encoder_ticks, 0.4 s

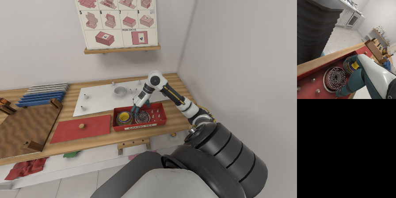R joints 12 45 123 88 -101 -50, 362 -252 99, 0 0 -100, 0 100 0, 91, tips 15 -6 125, 24 100 126, 6 100 125, -10 40 66, -21 39 59. Torso joints 359. Base. Camera 67 -55 608, 51 -43 -75, -63 -78 2
2190,2561,3452,3055,895,1481,91,15,-6,125,24,100,126,6,100,125,-10,40,66,-21,39,59,359,0,0,2048

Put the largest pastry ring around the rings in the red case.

2211,2543,3426,3044,876,1474,96,15,-12,123,24,106,125,6,106,125,-10,40,66,-22,39,60,359,0,0,2048
